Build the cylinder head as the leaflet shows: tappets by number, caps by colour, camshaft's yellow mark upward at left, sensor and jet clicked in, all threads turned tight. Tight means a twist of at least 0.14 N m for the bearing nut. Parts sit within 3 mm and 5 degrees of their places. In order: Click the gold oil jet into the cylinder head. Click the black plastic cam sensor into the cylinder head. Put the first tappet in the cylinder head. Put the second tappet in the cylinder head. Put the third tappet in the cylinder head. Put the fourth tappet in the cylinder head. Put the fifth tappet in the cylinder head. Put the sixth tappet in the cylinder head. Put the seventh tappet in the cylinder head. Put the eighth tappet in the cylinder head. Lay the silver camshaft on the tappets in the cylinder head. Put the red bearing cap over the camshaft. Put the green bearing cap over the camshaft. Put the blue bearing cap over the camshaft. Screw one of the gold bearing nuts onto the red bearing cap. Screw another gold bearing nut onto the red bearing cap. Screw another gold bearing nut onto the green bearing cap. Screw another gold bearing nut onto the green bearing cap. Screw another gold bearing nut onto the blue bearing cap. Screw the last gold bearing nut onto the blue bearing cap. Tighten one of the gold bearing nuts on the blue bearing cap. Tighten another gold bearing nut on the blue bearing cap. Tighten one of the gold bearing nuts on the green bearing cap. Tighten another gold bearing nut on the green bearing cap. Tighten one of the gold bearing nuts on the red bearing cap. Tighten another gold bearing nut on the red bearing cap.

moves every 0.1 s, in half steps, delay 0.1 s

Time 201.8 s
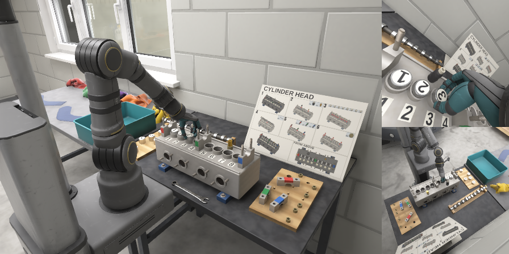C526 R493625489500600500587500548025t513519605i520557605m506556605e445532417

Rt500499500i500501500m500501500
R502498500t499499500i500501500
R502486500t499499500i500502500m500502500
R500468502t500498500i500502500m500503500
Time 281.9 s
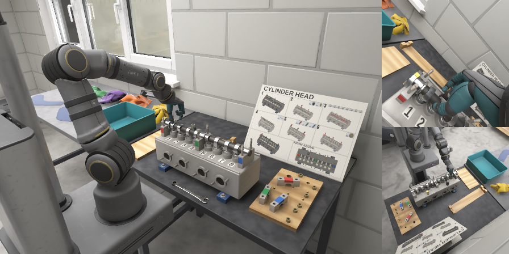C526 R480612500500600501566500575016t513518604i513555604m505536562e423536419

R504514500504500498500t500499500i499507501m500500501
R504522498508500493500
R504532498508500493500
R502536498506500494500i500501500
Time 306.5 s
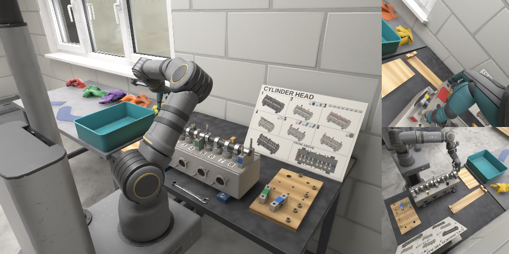C526 R471604509499600501566500576050t513498604i513582605m506538552e498551420

R502504496500502500500
hold
hold
hold
hold
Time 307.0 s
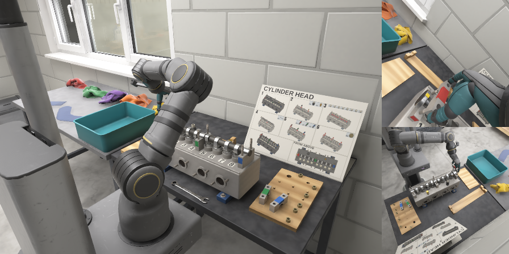C526 R471604509499600501566500575050t513498604i513582605m506538552e498551420

hold
R502484500
R504464498
R510436493
R515420487e499486480
R515424485
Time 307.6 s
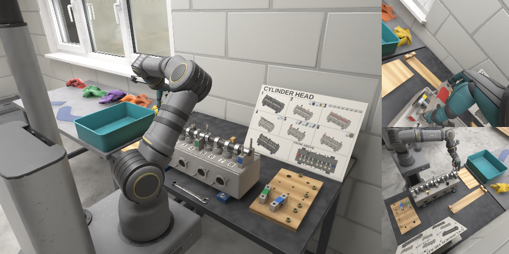C526 R471597508499600501566500575050t513498604i513582605m506538552e497549418

R513442487
R510468493
hold
hold
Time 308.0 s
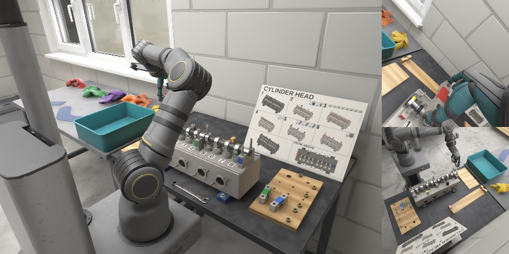C526 R473588506499600501566499575050t513498604i513582605m506538552e497548416

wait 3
R502498498
R504490496
R507478487502500502500e493484480
R511462481e481470463
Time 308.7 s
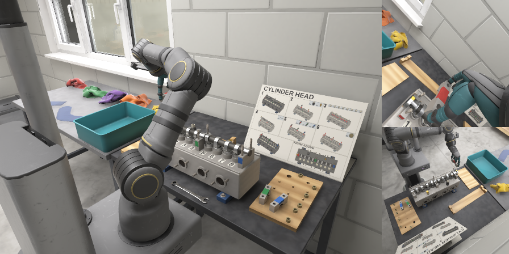C526 R474587506499600501566500575050t513498604i513582605m506538552e497547415

R510450473502498504500e468458448
R506442467e453452439
R498440466502496504500e437450434
R490444469504496502500e419452436
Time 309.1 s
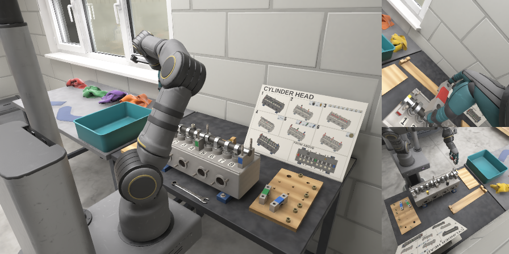C526 R475579502497600503566500576050t513498604i513582605m506538552e492541407

R480456477504496500500e402458445
R473476488e389466460
R470498502500498498500e380478481
R473518516e380490501
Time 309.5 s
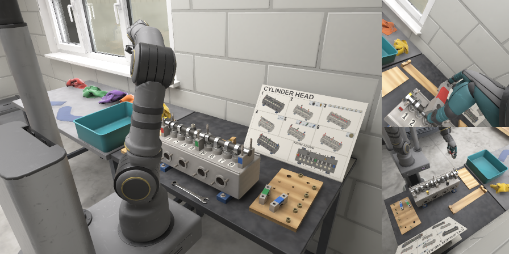C526 R471571497497600505564498577050t513498604i513582605m506538552e470532396

R482538527498500498500e385504518
R493554537498502498500
R503564540496504498500
R513566539e431526549
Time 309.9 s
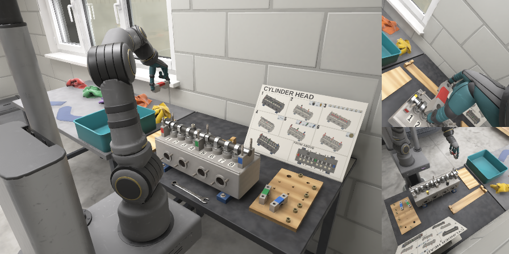C526 R467579502499600503564498577050t513498604i513582605m506538552e451534402

R518560533498504500500e447526546
R518546525498504500500e464520535
R515530515e482512523
R508514505500502500500e491506511
